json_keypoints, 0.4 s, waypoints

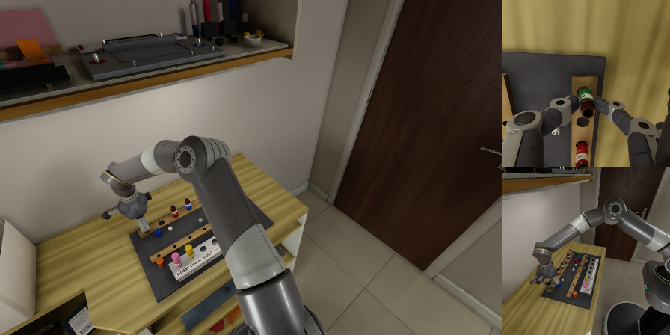R 725 161 62, 7 1 -100, 100 7 7, 18, tips 0 -22 175, 30 117 163, 0 20 177, -30 117 163. Base. Camera 11 110 840, 64 -42 -65, -56 -83 0
{"arm": {"points": [717.3, 160.4, 181.9, 706.4, 159.7, 60.9, 744.3, 162.4, 63.4], "thumb": [0.0, -21.6, 175.4], "index": [30.3, 117.4, 163.1], "middle": [0.0, 19.8, 177.4], "ring": [-30.3, 116.9, 163.4]}, "base": [0.0, 0.0, 0.000]}

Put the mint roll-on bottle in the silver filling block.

{"arm": {"points": [715.7, 159.4, 230.8, 712.3, 159.3, 110.3, 735.3, 160.9, 111.8], "thumb": [0.0, -13.5, 172.2], "index": [30.3, 104.5, 171.8], "middle": [0.0, 5.8, 172.4], "ring": [-30.3, 104.1, 172.0]}, "base": [1.1, 0.0, -0.001]}
